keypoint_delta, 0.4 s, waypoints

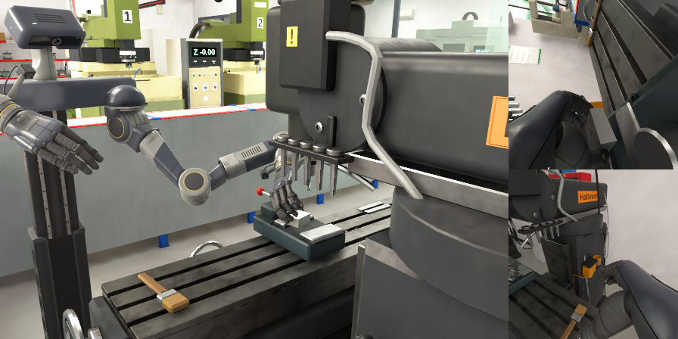R -349 213 824, 49 78 39, 75 -15 -64, 96, tips 15 -12 123, 21 106 124, 4 106 125, -13 107 122, -28 104 102. L 115 446 1106, 50 75 -44, 63 4 78, 54, tips 15 -14 124, 21 -83 125, 4 -84 125, -12 -77 122, -27 -79 110. Camera 1633, 0 27 96, 100 0 0

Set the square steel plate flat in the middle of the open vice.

R500500500499500501499500501 L542505530479495454479498496t499471494i499518498m501510499r500500500l500500500
